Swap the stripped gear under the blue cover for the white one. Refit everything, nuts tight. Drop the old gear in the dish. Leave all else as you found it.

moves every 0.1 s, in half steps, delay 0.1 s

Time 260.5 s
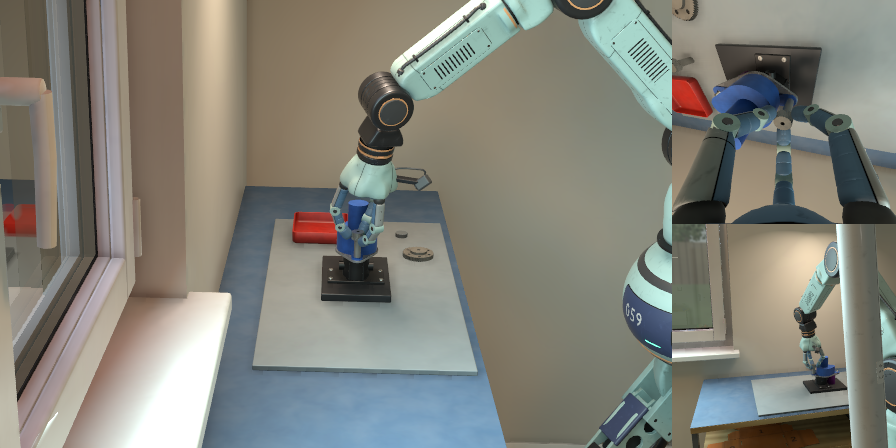C520 R514664696485597521455512411020t500482647i516510647m485508648e595556690

R499500498500542500500t500507497i492494495m510495495
R496500498500592500500t500509496i489493494m512494493
R494500499500612500500
R494500499500618500500i489495495m511494494
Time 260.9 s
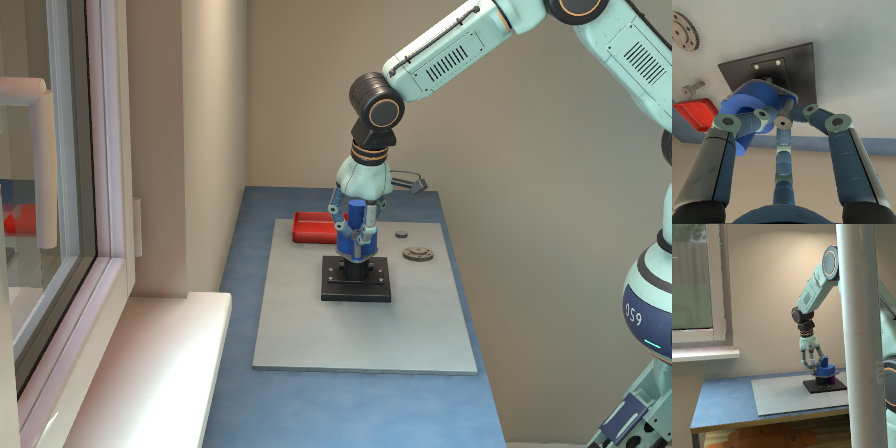C520 R514664696498597525418512445017t500483646i515508646m487507646e590561689

R497500499500616500500
R497498499500610500500t500506497i492497496m508496496
R497498499500570500500t500502499i498499499m503499499
R499500498500518500500t500499500i501500500m500501500
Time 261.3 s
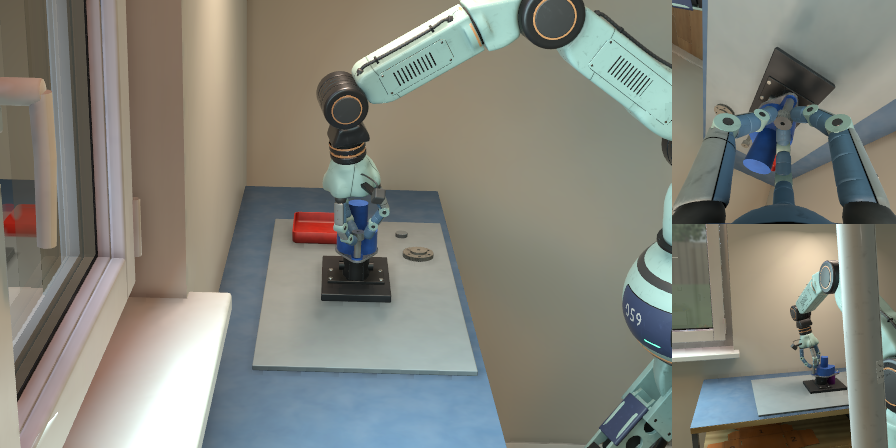C520 R514664696516597521402513513018t500482646i515509646m486507647e583569690

R501500497500456500500t500497500i503501500m498502500
R502500496500408500500t500495500i505502500m496502499
R503500498500386500500
R506498498500382500500t500505500i496498500m504499500
